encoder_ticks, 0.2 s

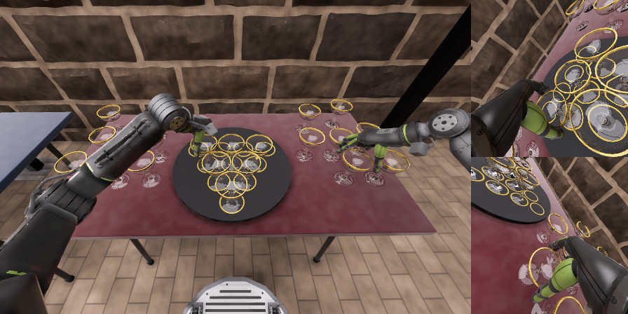R joints 39 67 -29 87 92 -69 -34, 496 -404 94, 0 1 -100, 76 65 1, 96, tips 15 -12 123, 24 106 124, 6 107 126, -10 40 66, -22 39 59. L joints 56 30 -49 102 42 -83 26, 549 104 113, 4 5 -100, -91 41 -2, 81, tips 15 0 125, 24 -96 126, 6 -96 125, -10 -43 56, -22 -42 51. Torso joints 296. Base. Head 0 48. Camera 101 -2 545, 67 0 -74, 0 -100 0
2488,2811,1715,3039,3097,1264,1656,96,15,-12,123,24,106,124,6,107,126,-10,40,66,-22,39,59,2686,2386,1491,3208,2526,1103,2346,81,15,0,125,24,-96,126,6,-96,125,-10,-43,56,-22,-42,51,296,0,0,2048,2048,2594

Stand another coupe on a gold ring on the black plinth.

2486,2811,1715,3038,3096,1267,1654,96,15,-12,124,24,106,124,6,107,125,-10,40,66,-22,39,59,2685,2387,1491,3207,2526,1104,2345,67,15,-12,126,23,-90,127,6,-90,126,-10,-43,56,-21,-42,51,297,0,0,2048,2047,2596
